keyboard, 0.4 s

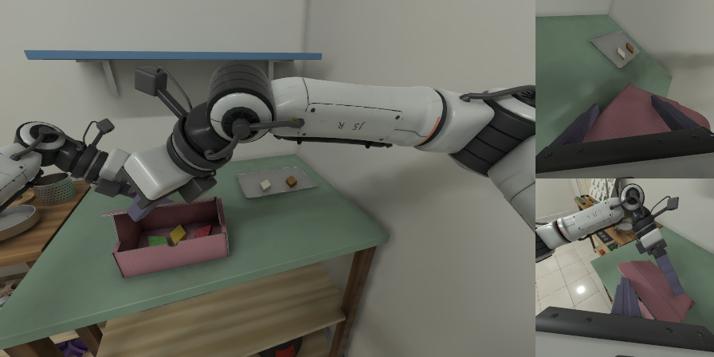R -206 212 290, -70 68 24, 40 9 91, 0. L -215 294 454, 70 64 33, 71 -56 -43, 121. Base. Head -17 28. Camera 397, 0 47 88, 100 0 0

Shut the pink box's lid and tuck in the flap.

R> f43 w2 i3 q3 l1 z2 L> x1
